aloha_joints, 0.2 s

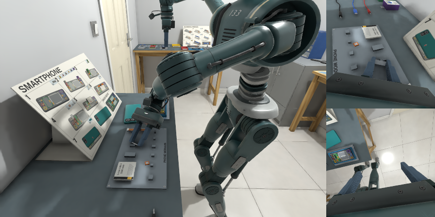R joints -22 124 30 122 119 -78 44, 359 -289 1131, 0 0 -100, 0 -100 0, 110. L joints 77 29 -119 101 -140 102 147, 458 257 870, 38 69 -62, 87 -49 -1, 30. Torso joints 457. Base. Camera 347 716 1280, 3 -86 -50, -100 -3 0
[1.344, 0.498, -2.073, 1.760, -2.440, 1.782, 2.563, 0.27, -0.383, 2.164, 0.530, 2.121, 2.080, -1.355, 0.763, 1.00, 0.457, 0.000, 0.000, 0.000]

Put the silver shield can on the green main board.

[1.349, 0.500, -2.071, 1.766, -2.437, 1.786, 2.562, 0.23, -0.383, 2.164, 0.530, 2.121, 2.080, -1.355, 0.763, 1.00, 0.457, 0.000, 0.000, 0.000]
